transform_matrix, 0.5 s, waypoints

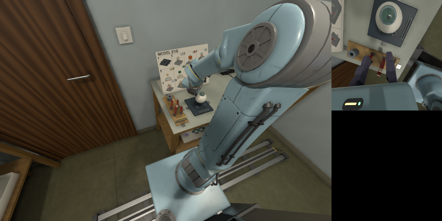R 402 -168 162, 19 -31 -93, -85 -52 -1, 38. Base. Camera 11 158 601, 59 -22 -78, -35 -94 0
matrix: 0.481 -0.855 0.194 0.402 -0.798 -0.519 -0.307 -0.168 0.363 -0.007 -0.932 0.162; gripper: 0.038
base: 0.000 0.000 0.000

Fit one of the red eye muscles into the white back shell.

matrix: 0.008 -1.000 0.003 0.383 -0.999 -0.008 -0.044 -0.103 0.044 -0.002 -0.999 0.128
